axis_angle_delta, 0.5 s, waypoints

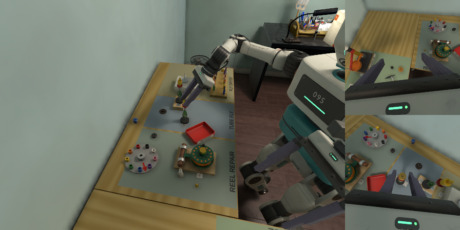R 546 -282 139, 56 0 -83, 0 -100 0, 42. L 473 259 271, 61 -5 -79, -8 -100 0, 128. Base. Camera 744 415 729, -14 -71 -69, -98 21 -2

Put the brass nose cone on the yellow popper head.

right position: 0.5 3.8 3.3; rotation: 0.00 0.07 1.00 6.7; gripper: 3.7
left gripper: 12.8
base: 0.0 0.0 0.0
